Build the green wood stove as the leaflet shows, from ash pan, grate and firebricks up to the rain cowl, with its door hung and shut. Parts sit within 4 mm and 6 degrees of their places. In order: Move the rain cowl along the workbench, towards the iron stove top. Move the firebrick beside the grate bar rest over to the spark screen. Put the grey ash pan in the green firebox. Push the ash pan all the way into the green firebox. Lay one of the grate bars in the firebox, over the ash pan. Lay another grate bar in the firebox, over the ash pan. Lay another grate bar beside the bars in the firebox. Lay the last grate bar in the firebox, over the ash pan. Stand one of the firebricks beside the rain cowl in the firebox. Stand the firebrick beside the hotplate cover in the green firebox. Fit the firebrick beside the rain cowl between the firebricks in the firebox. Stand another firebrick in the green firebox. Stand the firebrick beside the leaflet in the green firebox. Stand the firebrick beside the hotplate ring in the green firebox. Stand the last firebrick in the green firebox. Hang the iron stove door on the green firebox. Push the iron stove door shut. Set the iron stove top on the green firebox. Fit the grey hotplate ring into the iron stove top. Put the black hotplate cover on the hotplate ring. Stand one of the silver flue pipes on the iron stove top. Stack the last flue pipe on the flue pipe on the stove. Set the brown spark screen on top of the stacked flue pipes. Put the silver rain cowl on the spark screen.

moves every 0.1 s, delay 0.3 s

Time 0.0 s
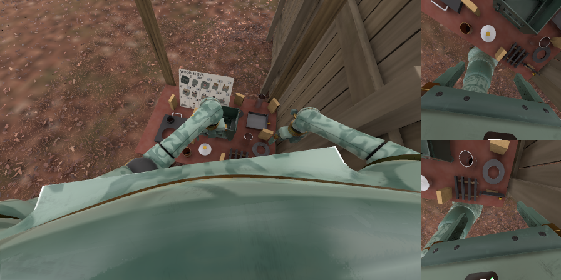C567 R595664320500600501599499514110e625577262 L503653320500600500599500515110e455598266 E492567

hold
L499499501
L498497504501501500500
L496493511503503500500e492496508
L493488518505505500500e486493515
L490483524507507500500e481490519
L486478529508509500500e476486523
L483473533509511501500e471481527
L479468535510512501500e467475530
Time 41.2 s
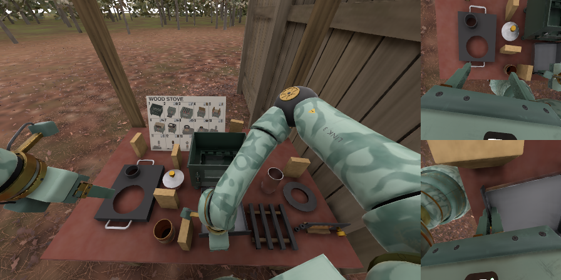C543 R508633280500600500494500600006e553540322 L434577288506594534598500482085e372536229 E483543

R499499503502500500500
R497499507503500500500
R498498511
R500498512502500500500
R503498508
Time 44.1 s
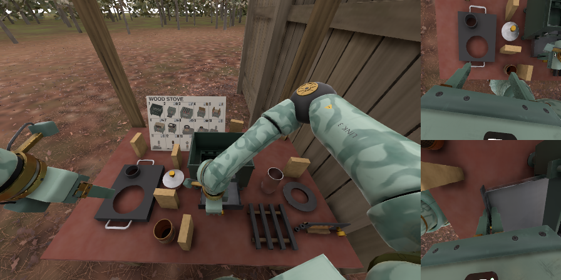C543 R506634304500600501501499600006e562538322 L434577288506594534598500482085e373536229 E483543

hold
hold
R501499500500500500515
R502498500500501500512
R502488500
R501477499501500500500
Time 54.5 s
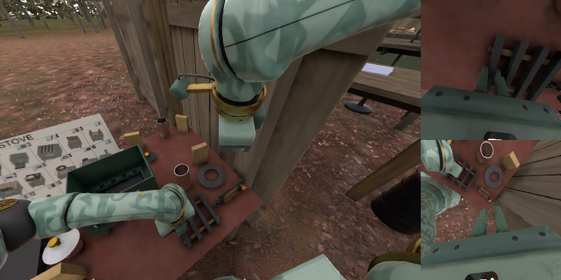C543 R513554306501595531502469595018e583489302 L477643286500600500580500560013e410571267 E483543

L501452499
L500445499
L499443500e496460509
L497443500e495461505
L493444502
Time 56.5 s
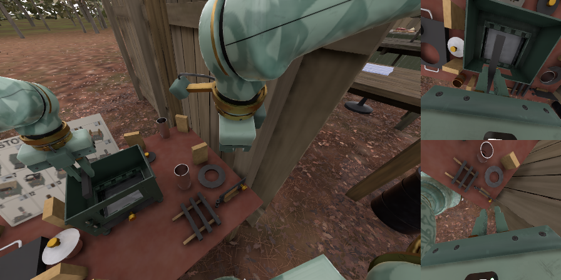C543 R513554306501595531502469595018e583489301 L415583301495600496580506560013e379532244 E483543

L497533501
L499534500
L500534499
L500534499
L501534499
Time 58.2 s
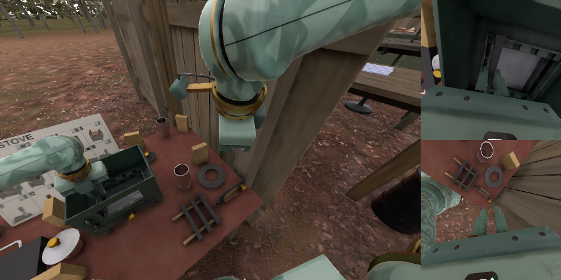C543 R513554306501595531502469595018e583489301 L407617303494600496580507560013e379552242 E483543

L502505497
L501505498
L500506499
L499506499
L499504499
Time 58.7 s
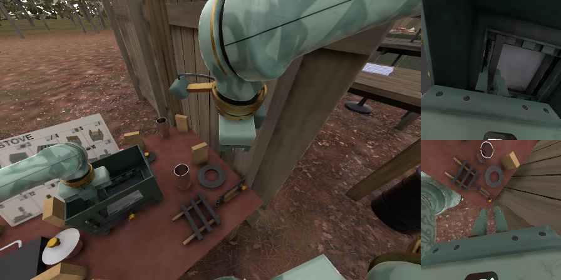C543 R513554306501595531502469595018e583489301 L408621301492600499581507559013e379554240 E483543

hold
L501502500
L503501501
L503501501501500501500
L502501501
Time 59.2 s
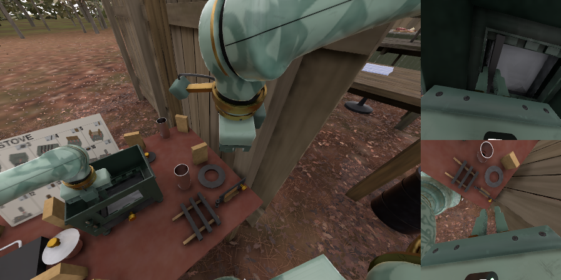C543 R513554306501595531502469595018e583489301 L408623301492600498581507559014e379555240 E483543

L501501500
L500502499
hold
hold
hold
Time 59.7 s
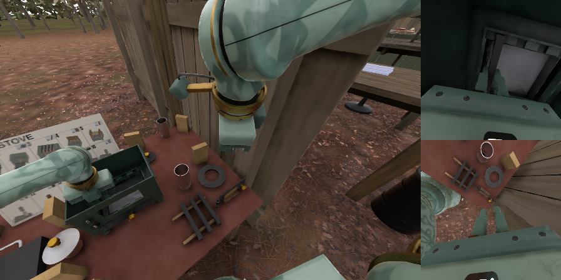C543 R513554306501595531502469595018e583489301 L409624301491600499580508559013e379556241 E483543

R503500503499504503500 L500500500500500500514
R507501506498509506500 L500498500501500499508
R510502508497512508500 L500487500
R510502508497514509500 L500473499500500500500
R510501508497514510500 L500459499
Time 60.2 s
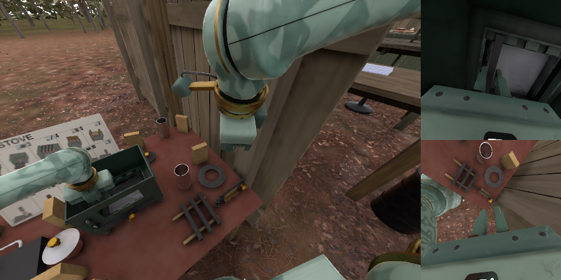C543 R514554307499595530507470595018e584489302 L409625302491600500580507559027e379556240 E483543

R510501509498514510500 L501449500
R511501509497514509500 L507446499
R511501509497514509500 L517449498
R510501510497514510500 L533464495499500499503
R510502510497514510500 L548481493499500498500
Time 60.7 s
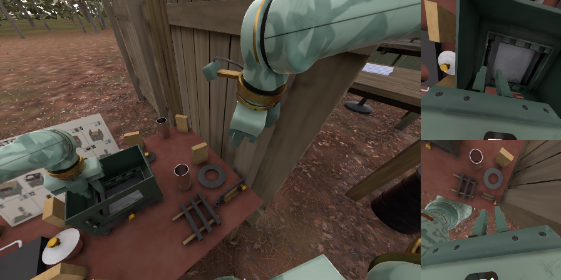C543 R519555312490596526535479591018e596495301 L409606301492600501580506559021e377548239 E483543

R510502510497514509500 L556494492
R510501510498514509500 L558499492500500498500
R509500508498512508500 L558501491500500497500
R507500506498510507500 L558501491500500497503e525500531
R504500504499506504500 L558502491
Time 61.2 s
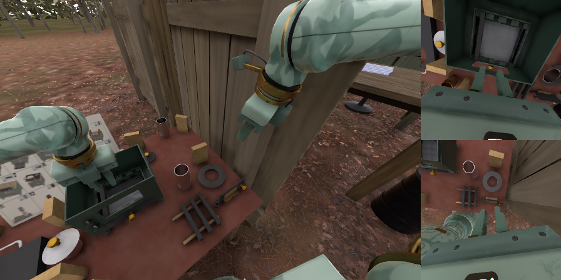C543 R524556317480595524557491581018e607502298 L427593299493600500580505559024e381538248 E483543

L558503491500500498500
L557504492500500497500
L556508492500500497500e536506528
L552518492500500497500e537516525
L546530493500500498503e534524520
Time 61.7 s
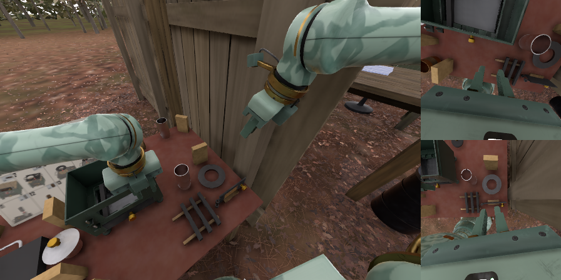C543 R527556320475594525569500572018e613507296 L461595295497600500580502559027e395537265 E483543

L533542495500500498500e526533511
L521550497e517541503
L510555498e509545496
L503554500501500499500
L500544500
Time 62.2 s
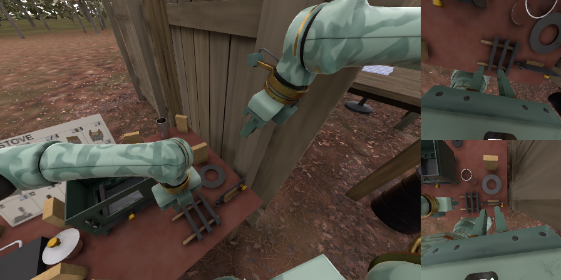C543 R527556320475594525569500572018e612507296 L484610292500600500580501559030e413546277 E483543

R500500499 L499532499
L499517500
hold
hold
hold
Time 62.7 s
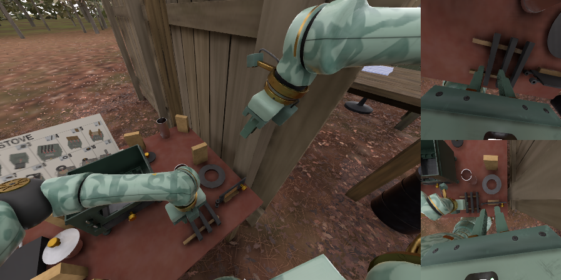C543 R527556320475593525569500572018e613507296 L486632292500600500580500559030e417564275 E483543

L499510499
L498520500
L498524500
L499521500
L500512499
hold
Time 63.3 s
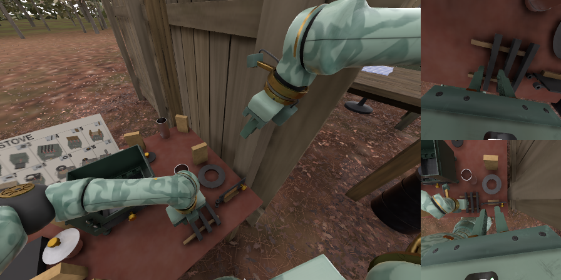C543 R527556320475594525569500572018e613507296 L485637292500600500580500559030e417568273 E483543

L500500500
L500500500500500500469
hold
hold
hold
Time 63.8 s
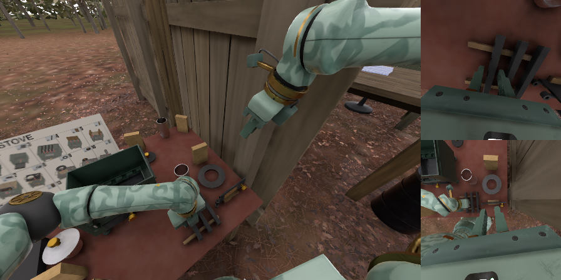C543 R527556320475594525569500572018e613507296 L485643292500600500580500559030e418571272 E483543

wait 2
L500488499
L500475499
L500461500
L500452500
L501445500e496464510
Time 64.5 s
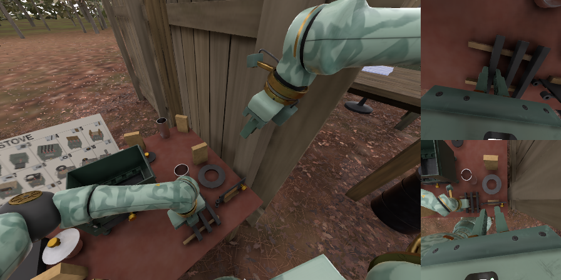C543 R527556320475594525569500572018e613507296 L485641292500600500580500559013e418570272 E483543

L500443500e497462509
L497442500
L493444501
L479452505
L464462510
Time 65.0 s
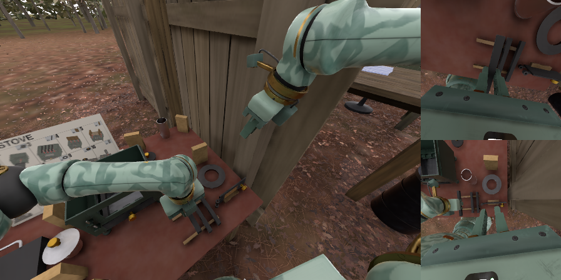C543 R527556320475594525569500572018e613507296 L485617292501600501580499560013e415554277 E483543

L453473512e464487478
L447481514
L445485514
L445485514
L445485514
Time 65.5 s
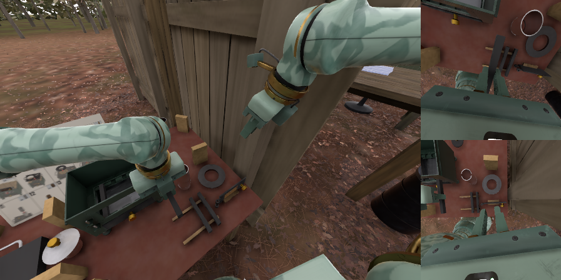C543 R527556320475593525569500572018e613507296 L471594295501600500580499559013e403537271 E483543

L446485514
L445484515e481499476
L446485514499499501500
L447490513
L451498512500500501500
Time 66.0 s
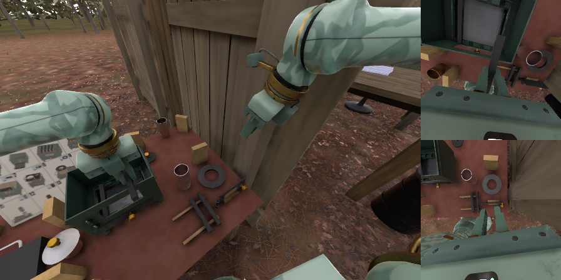C543 R527556320475593525569500572018e613507296 L442587302501600500581499559013e387535256 E483543

L464511509
L479523505
L491531502
L498533501
L501534500
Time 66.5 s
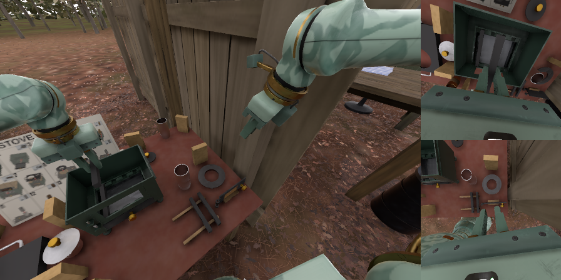C543 R527557320475594525569500572018e613507296 L417585309500600499580500560013e381537248 E483543

L501534499
L501534499
L501533499
L501529499
L500524499
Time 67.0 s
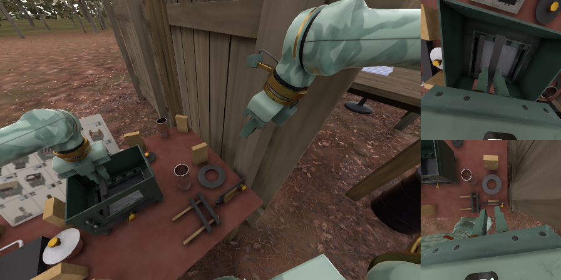C543 R527557320475594525569500572018e613507296 L415603309500600499580501560013e381547247 E483543

L500514499
hold
hold
hold
hold
